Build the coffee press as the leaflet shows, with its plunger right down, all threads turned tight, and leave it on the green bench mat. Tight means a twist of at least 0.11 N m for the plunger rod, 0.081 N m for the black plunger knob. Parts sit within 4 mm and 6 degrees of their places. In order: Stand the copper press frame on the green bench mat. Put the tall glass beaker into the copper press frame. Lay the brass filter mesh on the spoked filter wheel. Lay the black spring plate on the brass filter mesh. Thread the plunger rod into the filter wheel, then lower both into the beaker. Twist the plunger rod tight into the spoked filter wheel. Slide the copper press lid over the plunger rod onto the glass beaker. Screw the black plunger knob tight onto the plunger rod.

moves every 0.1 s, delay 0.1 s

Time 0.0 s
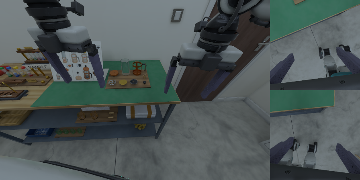C546 R549567311500600500598500482128e609510268 L455557315500600500598500482128e392490273 E511545

hold
B505500496
B516500484
B532499470
R502502503 L502501503 B545498457
B554498450
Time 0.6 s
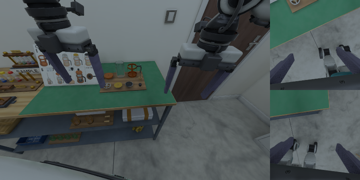C546 R549566311500600500598500482128e608510267 L455557315500600501598500482128e391490270 E511545

B556498447
R500500499 B552497450
B544498458
B532499470
B516500484
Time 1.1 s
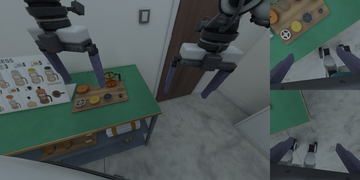C546 R549567311500600500598500482128e608510266 L455557315500600500598500482128e391490270 E511545

R498498499
hold
hold
hold
hold
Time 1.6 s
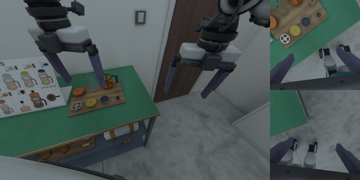C546 R549566311500600500598500482128e609510268 L455557315500600500598500482128e392490274 E511545

L499500500
hold
hold
hold
hold
E510498
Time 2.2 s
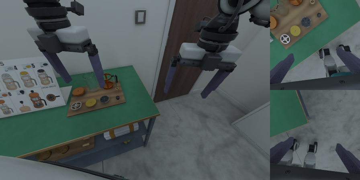C546 R549567311500600500598500482128e609510268 L455557315500600500598500482128e392490273 E511545

E536494
E568489
E594485
E601484
E587486
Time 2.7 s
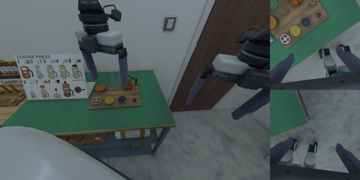C543 R570567294500600500589500454128e615511234 L481558324500600500589500454128e409491303 E528542

E556491
hold
hold
hold
hold
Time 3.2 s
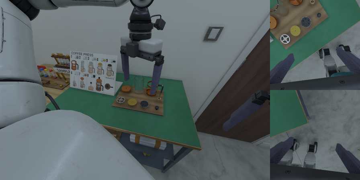C541 R584568274500600500574500433128e613511205 L505559326500600500575500433128e430492323 E542540

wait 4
L498499502500499500500
L497498505501497499500
L495498507501496499500
L493498508501495499500e491499495
L492497510501494498500e489498493
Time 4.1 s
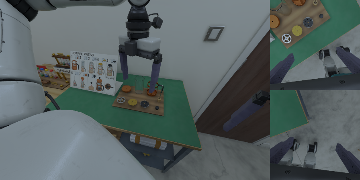C541 R584568274500600500574500433128e613511205 L504558328501600501577500437128e428493323 E542540

L491496512502492497500e486500493
L489496514502491497500e485502494
L487496514502490497500e483503493
L485495515501489497500e482504492
L484496516501489496500e481505491
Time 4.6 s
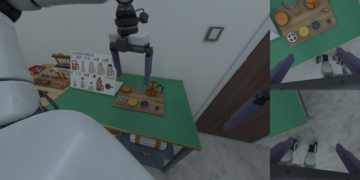C541 R584568274500600500574500433128e613511205 L498556335507600504587496451128e420493319 E542540

L483497516501488495500e479507491
L482497515501488495500e478509491
L482498515500487494500e479511491
L483500515499487494500e479513491
L483502514498487493500e479515492
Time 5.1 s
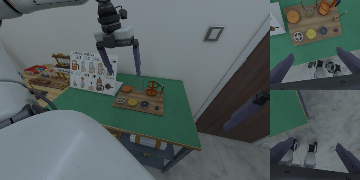C541 R584568274500600500574500433128e613511205 L488554344516598507595487472128e408498314 E542540

L484504512498487493500e480518493
L486506511498488493500e481520494
L489507510497488493500e483522496
L492509508496489492500e485523497
L495511506495490492500e487526499
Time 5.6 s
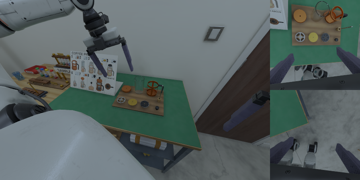C541 R584568274500600500574500433128e613511205 L481557350529595507596471496128e397509311 E542540

L499512505495491492500e491525501
L504512504494493492500e494526504
L508512502494494493500e497527507
L512513500494495493500e499527508
L517512498495496493500e503525510
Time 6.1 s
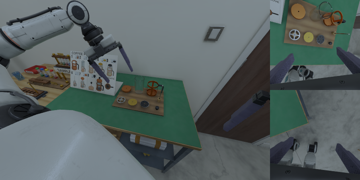C541 R584568274500600500574500433128e613511205 L482564352543590502589457514128e393524312 E542540

L522509497495498493500e507522513
L527505494494501494500e510522517
L530503492494503494500e515519519
L531502489494503496500e518517519
Re500500500 L528503487494502499500e520511520
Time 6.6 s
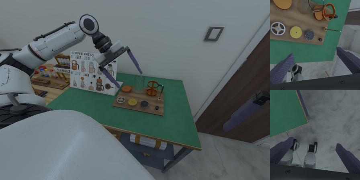C541 R584568274500600500574500433128e613511205 L496567349553584492584449519128e397536320 E542540

L525504485494502502500e522505519
Re500499500 L524504483494502504500e524500519
Re499500500 L520506483495502507500e525496518
Re499501501 L516504486497502508500e525492516
L514503488498501509500e525488514
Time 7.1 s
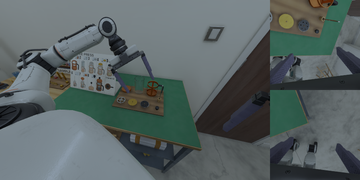C541 R584568274500600500574500433128e613511205 L509570341546587481588457520128e410539331 E542540

L511502489500500510500e523485512
L508501491502500510500e523483510
L506500494503499510500e520480507
L503499497504498510500e519478505
L500498500505497510500e517478503
